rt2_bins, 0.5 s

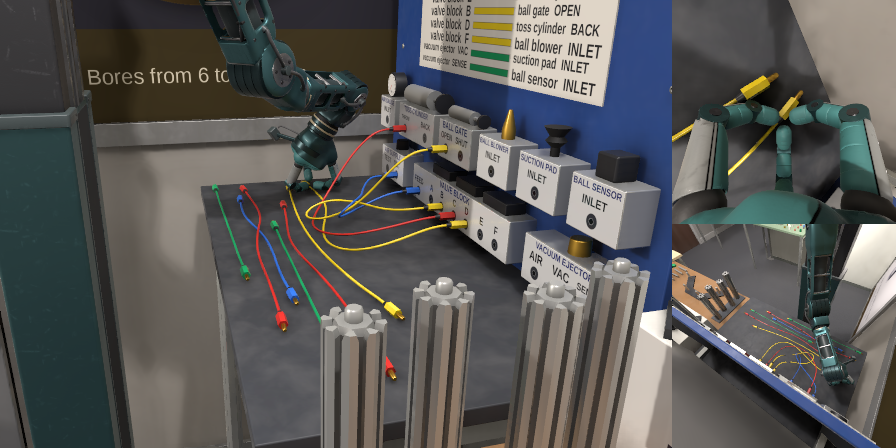R 333 365 5, 2 52 -85, 87 41 27, 15, tips 0 -15 136, 14 8 137, -14 8 136. Base. Camera 55 -895 375, 25 91 -34, 97 -26 1

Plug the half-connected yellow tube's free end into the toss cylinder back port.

0 128 128 127 128 128 128 255 128 130 127 125 126 127 132 126 127 128 128 128
